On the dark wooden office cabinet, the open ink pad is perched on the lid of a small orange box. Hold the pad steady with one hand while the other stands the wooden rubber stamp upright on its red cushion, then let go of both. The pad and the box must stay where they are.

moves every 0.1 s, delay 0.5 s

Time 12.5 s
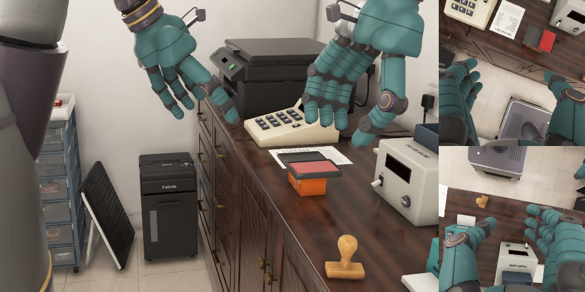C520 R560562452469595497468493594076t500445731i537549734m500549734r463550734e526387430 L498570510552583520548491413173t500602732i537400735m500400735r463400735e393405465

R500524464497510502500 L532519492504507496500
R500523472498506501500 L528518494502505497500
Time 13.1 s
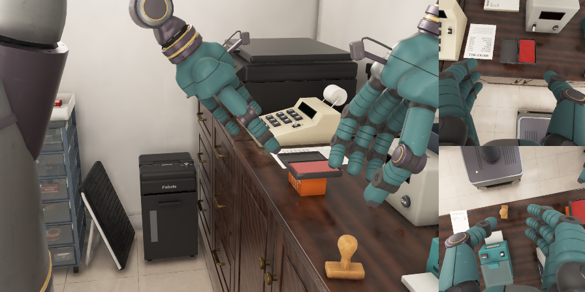C520 R563577422462593502503499600078t500445732i537551735m500552735r463551735e540399423 L527582501564576513520499402173t500602732i537400735m500400735r463400735e405427471

R499501499 L501502500
R499499499
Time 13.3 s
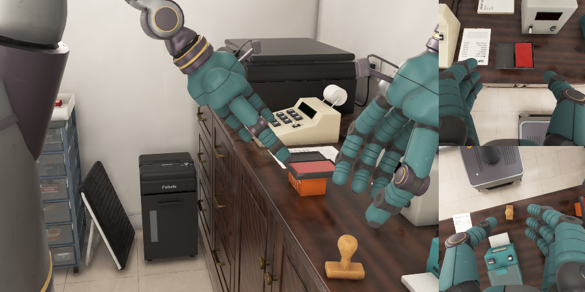C520 R563581419462592503506499600078t500445732i537551735m500552735r463551735e542401422 L532585500565575512518500402173t500602732i537400735m500400735r463400735e406431472

R499499499500500500500
hold
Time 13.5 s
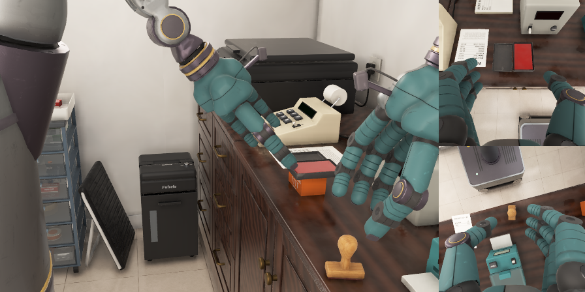C520 R562585417462593503506499600078t500445732i537551735m500552735r463551734e544404422 L534588500565575511518500402173t500602732i537400735m500400735r463400735e409435472

hold
R499498499
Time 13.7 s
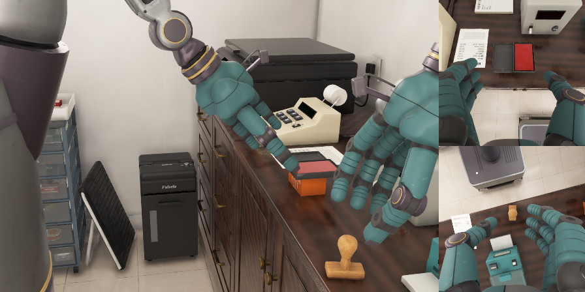C520 R562586417463593503506500600078t500445732i537551735m500552735r463551734e545405422 L535590500566575512518500402173t500602732i537400735m500400735r463400735e410437472

hold
R498496498 L498496498
